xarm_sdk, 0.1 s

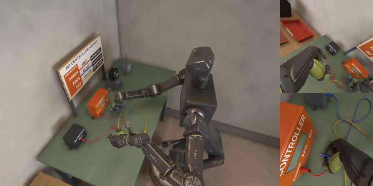R 616 -58 851, 53 32 -79, -24 -83 -50, 2, tips 17 34 107, 21 56 108, 7 45 63, -10 43 56, -21 41 51. L 477 281 1080, 46 -75 -48, -74 -62 26, 12, tips 17 -28 106, 17 -66 108, 6 -44 74, -10 -40 66, -22 -39 59. Base. Camera 236 816 1963, 12 -70 -70, -98 -18 1
right.set_servo_cartesian([615.8, -58.3, 850.6, -147.5, -21.5, -29.0])
right.set_gripper_position(15)
right.move_thumb(17.3, 33.7, 106.9)
right.move_index(20.6, 55.8, 108.2)
right.move_middle(6.6, 45.0, 63.2)
right.move_ring(-10.1, 43.1, 56.5)
right.move_little(-21.3, 41.5, 51.4)
left.set_servo_cartesian([476.7, 281.4, 1080.4, 152.0, -57.0, -26.4])
left.set_gripper_position(110)
left.move_thumb(17.2, -27.6, 106.2)
left.move_index(17.2, -66.5, 108.0)
left.move_middle(6.1, -43.5, 74.2)
left.move_ring(-9.7, -40.3, 65.9)
left.move_little(-21.5, -38.6, 59.0)
base.move(0.0, 0.0, 0.0)

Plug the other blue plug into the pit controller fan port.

right.set_servo_cartesian([617.7, -59.1, 849.1, -147.5, -21.5, -29.0])
right.set_gripper_position(3)
right.move_thumb(18.3, 42.7, 101.9)
right.move_index(20.6, 46.8, 103.2)
right.move_middle(6.6, 45.0, 63.1)
right.move_ring(-10.3, 43.3, 56.1)
right.move_little(-21.4, 41.5, 50.4)
left.set_servo_cartesian([476.4, 281.3, 1080.2, 152.2, -57.0, -26.5])
left.move_thumb(17.2, -27.5, 106.9)
left.move_index(16.9, -66.4, 107.9)
left.move_middle(6.1, -43.4, 73.8)
left.move_ring(-9.7, -40.3, 66.1)
left.move_little(-21.3, -38.6, 59.0)
base.move(0.2, -0.1, 0.0)
